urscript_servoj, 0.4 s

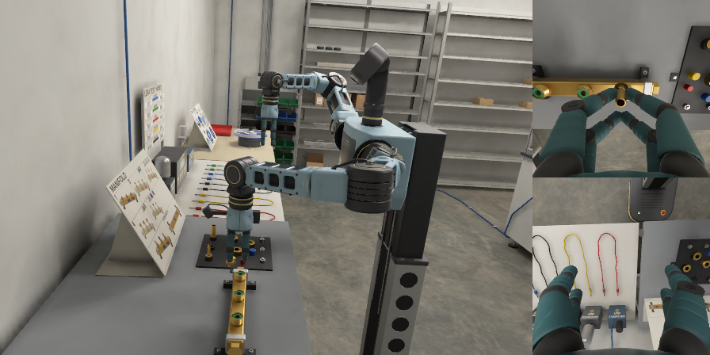R joints -3 119 23 120 -55 91 127, 363 -306 300, 0 0 -100, 0 100 0, 112, tips 19 -66 131, 19 66 131, -19 66 131, -19 -66 131. L joints 112 73 -116 112 -86 83 -51, 432 327 133, 1 -1 -100, 3 -100 1, 8, tips 19 12 131, 19 -12 131, -19 -5 130, -19 6 130. Torso joints 749. Base. Camera 396 1271 639, -2 -95 -30, -100 0 7
servoj([-0.0512, 2.0817, 0.4054, 2.0881, -0.9607, 1.5854, 2.2148]) # right
rq_move(0) # right
set_thumb([0.019, -0.066, 0.131]) # right
set_index([0.019, 0.066, 0.131]) # right
set_middle([-0.019, 0.066, 0.131]) # right
set_ring([-0.019, -0.066, 0.131]) # right
servoj([1.9627, 1.2760, -2.0238, 1.9611, -1.4960, 1.4438, -0.8860]) # left
rq_move(237) # left
set_thumb([0.019, 0.012, 0.131]) # left
set_index([0.019, -0.012, 0.131]) # left
set_middle([-0.019, -0.005, 0.130]) # left
set_ring([-0.019, 0.006, 0.130]) # left
set_torso([0.749])
set_base([0.000, 0.000, 0.0000])

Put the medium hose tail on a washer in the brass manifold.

servoj([-0.0531, 2.0838, 0.4061, 2.0878, -0.9613, 1.5844, 2.2150]) # right
servoj([1.9754, 1.5635, -1.9866, 1.8946, -1.5728, 1.5559, -1.2108]) # left
rq_move(255) # left
set_thumb([0.019, 0.004, 0.127]) # left
set_index([0.019, 0.000, 0.126]) # left
set_middle([-0.019, 0.007, 0.125]) # left
set_ring([-0.019, -0.006, 0.124]) # left
set_base([0.000, 0.000, 0.0001])
